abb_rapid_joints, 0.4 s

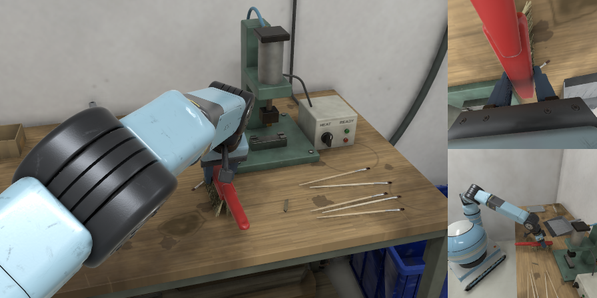R joints 106 67 41 55 -26 48 -34, 231 -935 830, 29 -28 -91, 70 71 0, 40. Camera -240 -218 1424, 46 -72 -53, -85 -53 -2
MoveAbsJ [106.2,67.2,40.6,55.5,-25.9,48.4,-34.0], vmax, fine, tool0;
g_MoveTo 39.9;

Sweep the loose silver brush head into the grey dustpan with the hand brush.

MoveAbsJ [102.3,59.1,32.9,69.7,-27.1,37.1,-12.2], vmax, fine, tool0;
g_MoveTo 30.4;
